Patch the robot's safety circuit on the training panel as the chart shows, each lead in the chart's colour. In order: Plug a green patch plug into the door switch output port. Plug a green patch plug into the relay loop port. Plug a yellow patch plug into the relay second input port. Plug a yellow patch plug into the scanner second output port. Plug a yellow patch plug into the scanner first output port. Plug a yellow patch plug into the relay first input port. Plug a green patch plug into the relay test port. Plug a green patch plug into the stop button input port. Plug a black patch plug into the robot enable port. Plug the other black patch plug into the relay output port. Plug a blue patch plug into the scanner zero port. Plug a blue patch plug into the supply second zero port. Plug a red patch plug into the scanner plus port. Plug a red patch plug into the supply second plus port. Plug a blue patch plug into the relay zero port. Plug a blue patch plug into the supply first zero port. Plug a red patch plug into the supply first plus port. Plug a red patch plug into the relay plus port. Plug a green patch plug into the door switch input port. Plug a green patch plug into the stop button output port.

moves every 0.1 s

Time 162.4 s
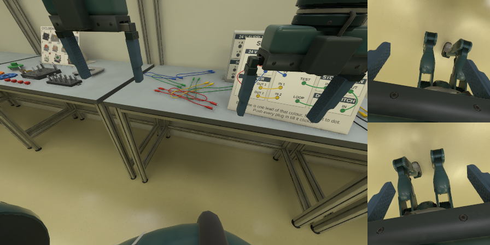C539 R543536299500600501599500484110e607496263 L464529319500600499599500484110e403489278 E509539

hold
R500499500 L500499500
R500495500e500495500 L500495500e500495500
R500490500e500490500 L500490500e500490500
R500486500e500485500 L500486500e500485500
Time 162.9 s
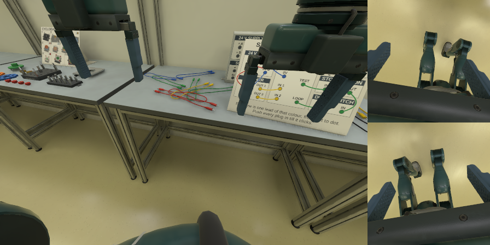C539 R543536299500600501599500484110e607496263 L464529319500600499599500484110e403489278 E509539

R500483500e500482500 L500483500e500482500
R500478500e500479500 L500478500e500479500
R500474500e499477500 L500474500e501478500
R500475500e499478500 L500475500e501478500
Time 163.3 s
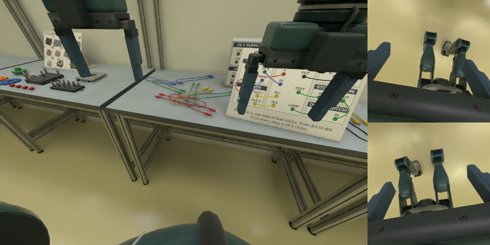C539 R543535299500600501599500484110e607496263 L464528319500600499599500484110e403489278 E509539

R500477500e499479500 L500477500e501478500
R500479500e500479500 L500479500e500479500
R500479500e500479500 L500479500e500479500
R500480500e500479500 L500480500e500479500
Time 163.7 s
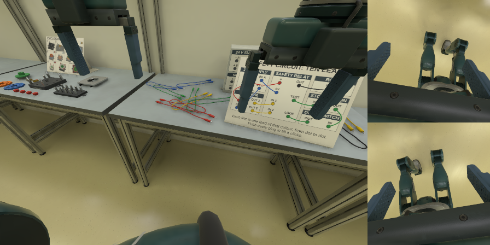C539 R543535299500600501599500484110e607495263 L464527319500600499599500484110e403489278 E509539

R500480500e500479500 L500480500e500479500
R500478500e500479500 L500479500e500479500
R500479500e500479500 L500479500e500479500
R500479500e500479500 L500479500e500479500
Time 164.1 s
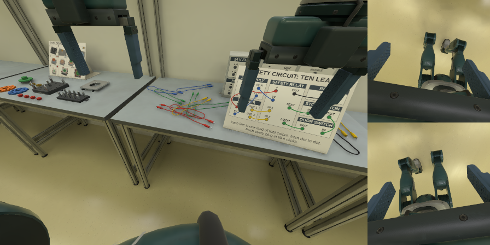C539 R543535299500600501599500484110e607495263 L464527319500600499599500484110e403489278 E509539

R500480500e500479500 L500480500e500479500
R500479500e500479500 L500479500e500479500
R500480500e500480500 L500480500e500480500
R500481500e500481500 L500481500e500480500
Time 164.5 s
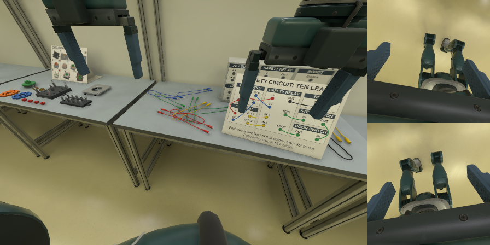C539 R543535299500600501599500484110e607495263 L464527319500600499599500484110e403489278 E509539

R500480500e500480500 L500480500e500480500
R500479500e500480500 L500479500e500480500
R500481500e500480500 L500481500e500481501
R500481500e500480500 L500481500e500480500
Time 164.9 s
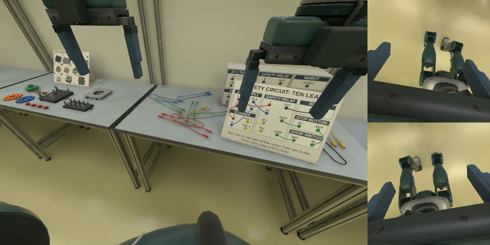C539 R543535299500600501599500484110e607495263 L464527319500600499599500484110e403489278 E509539

R500481500e500480500 L500481500e500480500
R500480500e500480500 L500480500e500480500
R500480500e500480500 L500480500e500480500
R500480500e500480500 L500480500e500480500
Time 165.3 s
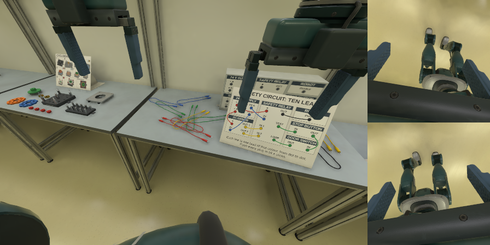C539 R543535299500600501599500484110e607495263 L464527319500600499599500484110e403489278 E509539

R500481500e500481500 L500481500e500480500
R500484500e501482501 L500484500e499481501
R500488500e501484501 L500488500e498484501
R500493500e501490500 L500493500e499490500
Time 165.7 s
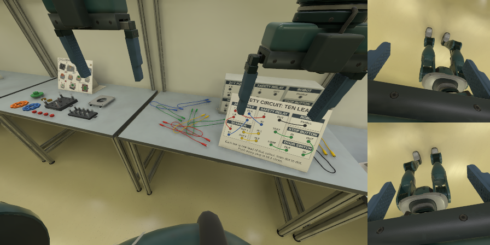C539 R543536299500600501599500484110e607496263 L464529319500600499599500484110e403489278 E509539

hold
hold
hold
hold
R496500497496505508460
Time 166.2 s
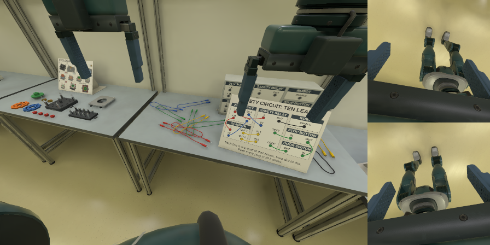C539 R543537299500600501599500484110e607496263 L464529319500600499599500484110e403489278 E509539

R492500494492510517460
R490498493487517526460
R489495493483522532460e530528487
R490491496480525534460e531531483
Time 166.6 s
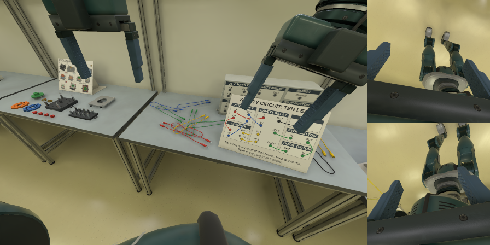C539 R539536296464592488587529459080e617505260 L464529319500600499599500484110e403489278 E509539

R492488499478526533460e529533480
R496486503476527532460e526533478
R500483506474527531462e523531476
R504480509473527530500
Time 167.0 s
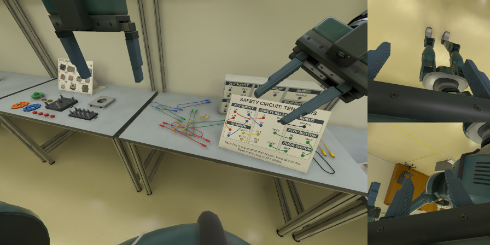C539 R537530297420558485544539419044e628518251 L464529319500600499599500484110e403489278 E509539

R508478513473526529500
R513475517472525529500
R518473520472525529500
R524471522472524529500
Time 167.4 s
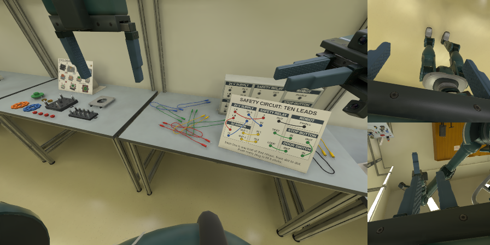C539 R542520304401515505497509400024e634530239 L464529319500600499599500484110e403489278 E509539

R529471523471523529500
R534473525471523530500
R539476526472522531500
R544480527471521532500
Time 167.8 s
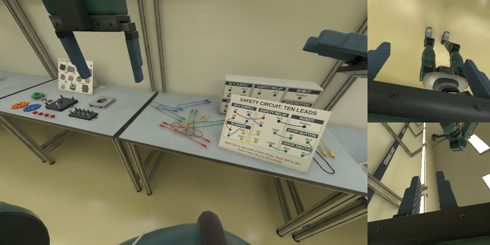C539 R557508314410480539471459413024e637537227 L464529319500600499599500484110e403489278 E509539

R548484527471520532500
R550490525471520532500
R549496522473518531500
R534500514481512523500
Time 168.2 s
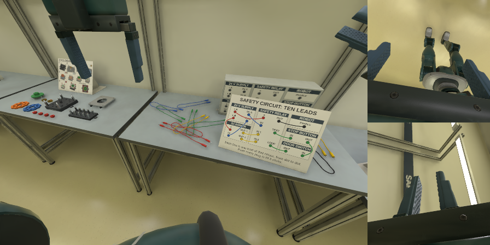C539 R578503325439467573482417448024e636541218 L464529319500600499599500484110e403489278 E509539

R519502507489507513500
R511503504493505508500
R510502503495504507500
R510502503495503506500
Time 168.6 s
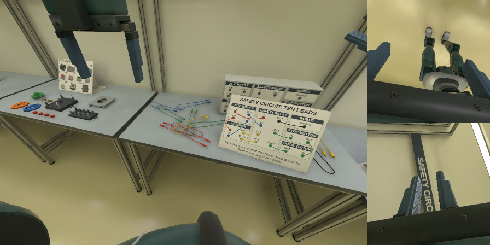C539 R585504327451469581493409460024e636542215 L464529319500600499599500484110e403489278 E509539

R511503504494503506500
R511503504493504507500
R510502503494504507500
R510503503494503507500
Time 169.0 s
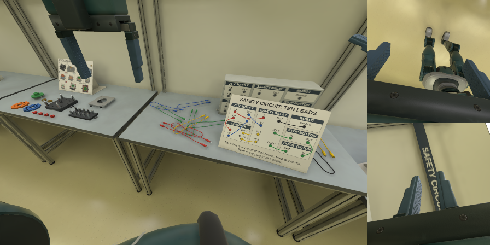C539 R589506329459471586500405469024e636542214 L464529319500600499599500484110e403489278 E509539

R511504503493504508500
R512506503492504509500e499495494 Le500500500
R512507503491504510500e498494494
R513510503490505511500e498495494
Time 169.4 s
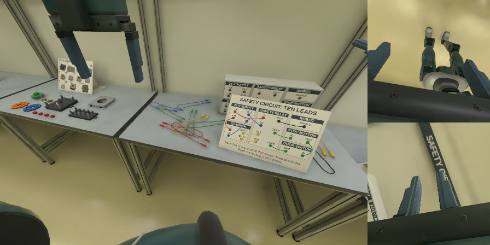C539 R594508330467476591511403479024e636541212 L464529319500600499599500484110e403489278 E509539

R512509502491505510500e498497495
R512508502491505510500e498498496
R513510503490505511500e498498497
R517520502484508518500e498497494
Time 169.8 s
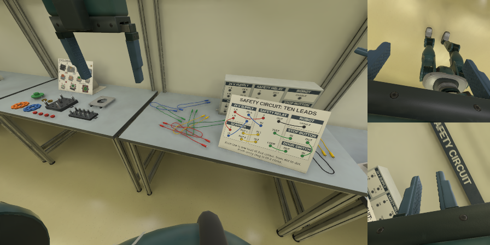C539 R599512331477485596526404491024e635540210 L464529319500600499599500484110e403489278 E509539

R523532499476512527500
R524541493470515531500
R521546486468516532500
R517549476467517531500
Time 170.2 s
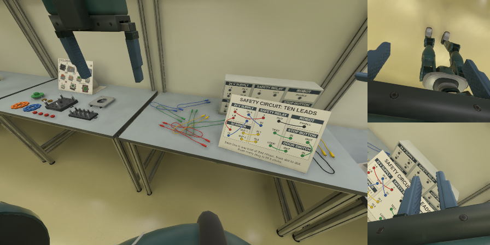C539 R609528328496519598565426517024e635538207 L464529319500600499599500484110e403489278 E509539

R514549468467518529500
R511546458467520527500
R510543450466522526500
R511538443466525523500
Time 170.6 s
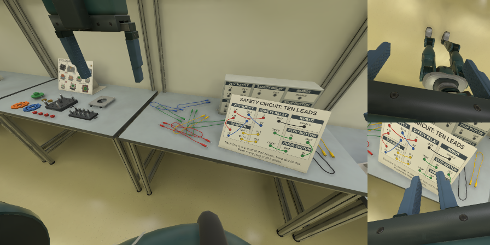C539 R614548311505564577594471519024e633536201 L464529319500600499599500484110e403489278 E509539

R513534440467528520500
R510525450474526516500
R506515466483521512500
R503507483491513507500
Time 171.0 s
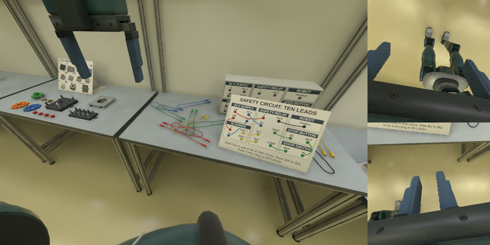C539 R618559291507589546599498488024e631534196 L464529319500600499599500484110e403489278 E509539

R501503495
hold
hold
R500500500 L496504503502502500460e494507504
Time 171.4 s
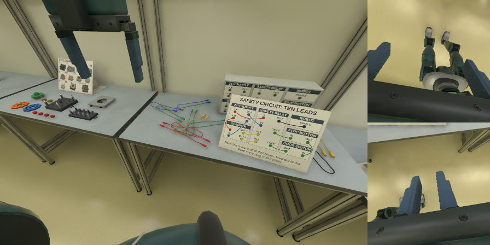C539 R618560289507590543599500484024e631533196 L464529319500600499599500484110e403489278 E509539

Re501503501 L491509506504505499460e487516507
L481517510506507499460
L472524514509508498460
L462529514512507497460
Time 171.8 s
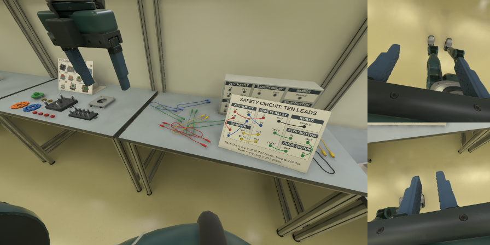C539 R618560289507590543599500484024e631534197 L457536323502600508597500475080e394498278 E509539

L454532513513504496460e456552484
L449533510513501496460
L448532507512498497462
L448528501512496498500
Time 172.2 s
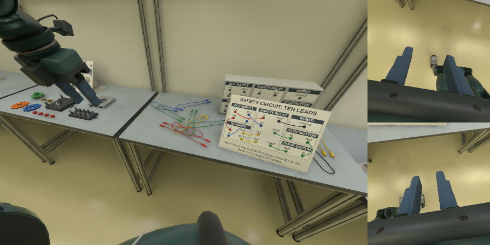C539 R618560289507590543599500484024e631534197 L436550327508596527596499473044e376522268 E509539

L448524495511494498500
L451519491509493498500
L459515490507494499500
L471510491504495500500e498532477
